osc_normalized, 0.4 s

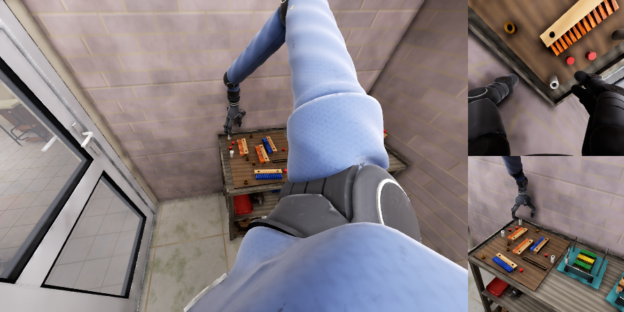R 745 -723 98, 0 -1 -100, -15 99 -1, 105, tips 0 -65 177, 15 63 178, -15 63 178. Base. Head -46 44. Camera 114 -67 735, 49 -51 -71, -72 -69 0

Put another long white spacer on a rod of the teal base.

[0.099, 0.095, -0.029, -0.002, -0.004, 0.021, -0.40, 0.000, 0.000, 0.000, 0.000, 0.000, 0.000, 0.000, 0.000, 0.000, 0.000, 0.000, 0.000, 0.000, 0.000]
